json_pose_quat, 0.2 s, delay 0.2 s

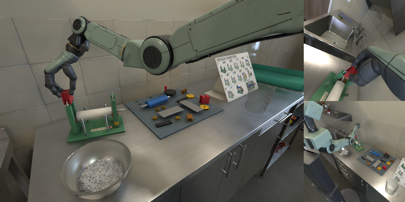R 835 154 216, 0 0 -100, 56 83 0, 23, tips 19 36 148, 28 78 150, 5 77 150, -16 76 146. Base. Camera 209 378 448, 55 -71 -45, -79 -61 -2
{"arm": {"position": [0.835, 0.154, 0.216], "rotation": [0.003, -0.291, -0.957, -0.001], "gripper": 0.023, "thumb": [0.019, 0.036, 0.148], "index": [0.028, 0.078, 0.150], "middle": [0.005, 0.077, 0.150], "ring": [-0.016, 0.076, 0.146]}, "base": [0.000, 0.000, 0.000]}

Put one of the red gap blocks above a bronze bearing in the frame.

{"arm": {"position": [0.834, 0.154, 0.197], "rotation": [0.003, -0.279, -0.960, -0.001], "gripper": 0.008, "thumb": [0.019, 0.062, 0.139], "index": [0.027, 0.062, 0.145], "middle": [0.006, 0.071, 0.147], "ring": [-0.016, 0.072, 0.144]}}
